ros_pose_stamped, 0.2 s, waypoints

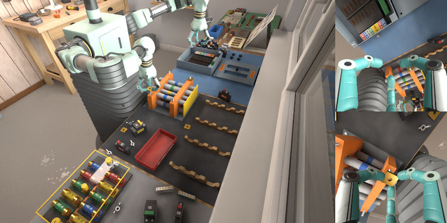R 335 -41 895, -1 0 -100, -100 0 1, 31, tips 0 -23 132, 21 11 132, -20 11 132. L 448 342 1009, 0 0 -100, 100 0 0, 42, tips 0 29 132, 25 -14 133, -25 -15 132. Base. Camera 812 -667 1492, -36 61 -70, 88 48 -4
right_pose: {position: {x: 0.3355, y: -0.0413, z: 0.8946}, orientation: {x: 0.707, y: -0.708, z: -0.001, w: 0.003}}
right_gripper: {position: 0.0311}
right_thumb: {thumb_x: 0.0000, thumb_y: -0.0233, thumb_z: 0.1317}
right_index: {index_x: 0.0211, index_y: 0.0114, index_z: 0.1323}
right_middle: {middle_x: -0.0204, middle_y: 0.0115, middle_z: 0.1322}
left_pose: {position: {x: 0.4478, y: 0.3421, z: 1.0094}, orientation: {x: 0.707, y: 0.708, z: 0.001, w: 0.002}}
left_gripper: {position: 0.0415}
left_thumb: {thumb_x: 0.0000, thumb_y: 0.0288, thumb_z: 0.1322}
left_index: {index_x: 0.0251, index_y: -0.0141, index_z: 0.1327}
left_middle: {middle_x: -0.0247, middle_y: -0.0146, middle_z: 0.1325}
base: {forward: 0.0000, left: 0.0000, turn_left: 0.000}

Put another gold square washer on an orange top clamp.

right_pose: {position: {x: 0.3366, y: -0.0398, z: 0.8939}, orientation: {x: 0.710, y: -0.705, z: -0.002, w: 0.002}}
right_gripper: {position: 0.0163}
right_thumb: {thumb_x: 0.0000, thumb_y: -0.0104, thumb_z: 0.1234}
right_index: {index_x: -0.0002, index_y: 0.0005, index_z: 0.1165}
right_middle: {middle_x: 0.0015, middle_y: 0.0013, middle_z: 0.1162}
left_pose: {position: {x: 0.4476, y: 0.3414, z: 1.0098}, orientation: {x: 0.706, y: 0.708, z: 0.003, w: 0.000}}
left_gripper: {position: 0.0418}
left_thumb: {thumb_x: 0.0000, thumb_y: 0.0279, thumb_z: 0.1321}
left_index: {index_x: 0.0252, index_y: -0.0141, index_z: 0.1328}
left_middle: {middle_x: -0.0240, middle_y: -0.0142, middle_z: 0.1325}
base: {forward: 0.0003, left: 0.0005, turn_left: 0.000}
